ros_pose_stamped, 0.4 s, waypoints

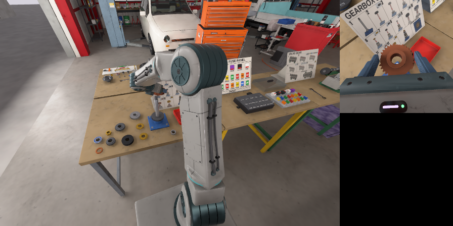R 646 -27 286, 55 -53 -65, -69 -72 0, 81. Camera 2 124 723, 68 -24 -69, -33 -95 0
pose: {position: {x: 0.6457, y: -0.0268, z: 0.2860}, orientation: {x: 0.842, y: -0.340, z: 0.390, w: 0.156}}
gripper: {position: 0.0809}

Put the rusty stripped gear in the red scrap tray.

pose: {position: {x: 0.6419, y: -0.1653, z: 0.2092}, orientation: {x: 0.849, y: -0.318, z: 0.394, w: 0.147}}
gripper: {position: 0.0704}
